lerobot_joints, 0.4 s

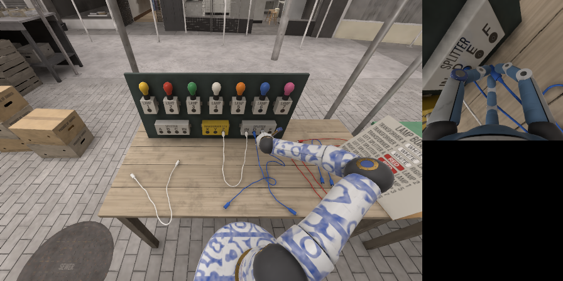R joints 59 71 66 108 39 -50 73, 683 -154 108, 76 -24 -61, -65 -22 -73, 12, tips 0 -12 145, 13 6 147, -15 6 146. Torso joints 569. Base. Head 0 46. Camera 21 151 775, 70 0 -72, 0 -100 0
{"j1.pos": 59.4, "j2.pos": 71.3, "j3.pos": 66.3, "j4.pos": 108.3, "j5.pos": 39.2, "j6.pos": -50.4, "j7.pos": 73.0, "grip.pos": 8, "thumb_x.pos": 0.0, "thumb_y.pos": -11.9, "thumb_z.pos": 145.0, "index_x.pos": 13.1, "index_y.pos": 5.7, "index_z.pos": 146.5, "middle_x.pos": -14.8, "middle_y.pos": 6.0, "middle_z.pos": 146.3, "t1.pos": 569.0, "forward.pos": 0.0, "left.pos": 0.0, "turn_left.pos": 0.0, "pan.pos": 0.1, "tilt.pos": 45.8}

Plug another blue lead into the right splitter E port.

{"j1.pos": 59.5, "j2.pos": 71.9, "j3.pos": 66.4, "j4.pos": 108.3, "j5.pos": 38.8, "j6.pos": -50.6, "j7.pos": 72.9, "grip.pos": 0, "thumb_x.pos": 0.0, "thumb_y.pos": -11.5, "thumb_z.pos": 144.2, "index_x.pos": 7.0, "index_y.pos": 4.7, "index_z.pos": 144.3, "middle_x.pos": -9.0, "middle_y.pos": 4.7, "middle_z.pos": 143.9, "t1.pos": 568.7, "forward.pos": 0.0, "left.pos": 0.0, "turn_left.pos": 0.0, "pan.pos": 0.1, "tilt.pos": 45.8}
